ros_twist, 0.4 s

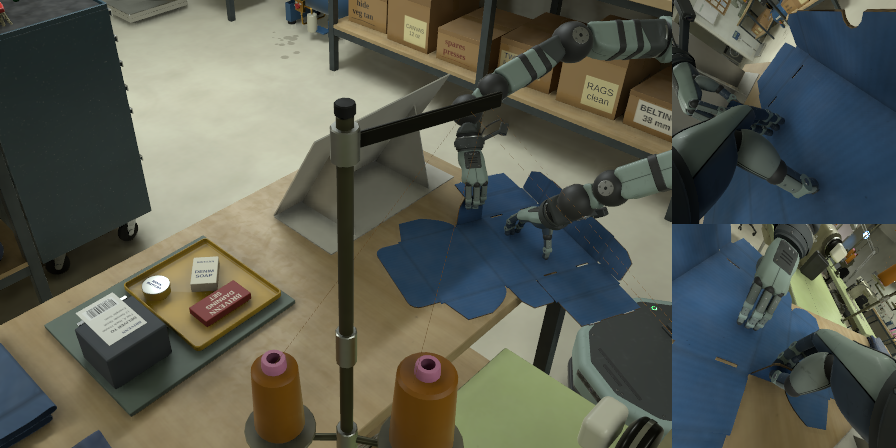R 636 -105 875, -8 2 -100, 29 96 0, 1, tips 13 33 102, 17 44 103, 4 50 104, -11 53 103. L 566 16 833, 3 -2 -100, -18 98 -3, 81, tips 13 9 102, 18 -88 104, 4 -88 105, -10 -88 102. Base. Camera 1305 1029 1808, -23 -76 -61, -96 30 -1

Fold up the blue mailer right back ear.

right_twist: {linear: {x: -0.014, y: 0.001, z: 0.004}, angular: {x: 0.01, y: -0.01, z: 0.04}}
right_gripper: {position: 0.000}
right_thumb: {thumb_x: 0.002, thumb_y: 0.007, thumb_z: -0.002}
right_index: {index_x: 0.001, index_y: -0.007, index_z: -0.001}
right_middle: {middle_x: 0.000, middle_y: -0.004, middle_z: -0.001}
right_ring: {ring_x: 0.000, ring_y: 0.001, ring_z: -0.002}
left_twist: {linear: {x: 0.000, y: 0.000, z: 0.000}, angular: {x: 0.00, y: 0.00, z: 0.00}}
left_gripper: {position: 0.069}
left_thumb: {thumb_x: 0.000, thumb_y: 0.000, thumb_z: 0.000}
left_index: {index_x: 0.000, index_y: 0.000, index_z: 0.000}
left_middle: {middle_x: 0.000, middle_y: 0.000, middle_z: 0.000}
left_ring: {ring_x: 0.000, ring_y: 0.000, ring_z: 0.000}
cmd_vel: {linear: {x: 0.000, y: 0.000}, angular: {z: 0.000}}
